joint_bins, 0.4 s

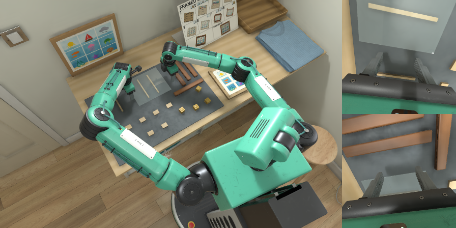R joints 84 1 -83 57 82 -92 137, 700 57 59, 0 0 -100, -99 -16 0, 70. L joints -65 145 44 82 117 -64 -49, 678 306 54, 0 -1 -100, -99 -16 1, 70. Torso joints 553. Base. Camera -1 380 1188, 38 -19 -91, -39 -92 3

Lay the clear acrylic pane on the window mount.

128 128 128 128 128 128 128 163 129 127 127 131 127 129 130 161 128 128 128 128
